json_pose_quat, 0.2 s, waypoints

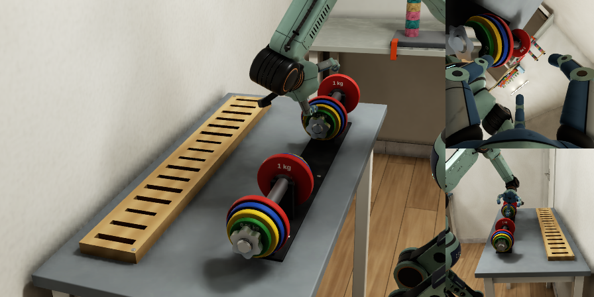R 327 121 178, -6 -91 -40, 16 -41 90, 103, tips 0 -57 147, 53 30 146, -53 31 146. Base. Camera 1 1406 635, 36 -83 -42, -93 -37 -6
{"arm": {"position": [0.327, 0.121, 0.178], "rotation": [0.543, 0.835, 0.050, -0.071], "gripper": 0.103, "thumb": [0.000, -0.057, 0.147], "index": [0.053, 0.030, 0.146], "middle": [-0.053, 0.031, 0.146]}, "base": [0.000, 0.000, 0.000]}

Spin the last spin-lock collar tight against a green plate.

{"arm": {"position": [0.328, 0.122, 0.179], "rotation": [0.544, 0.834, 0.051, -0.073], "gripper": 0.105, "thumb": [0.000, -0.060, 0.147], "index": [0.053, 0.031, 0.146]}}
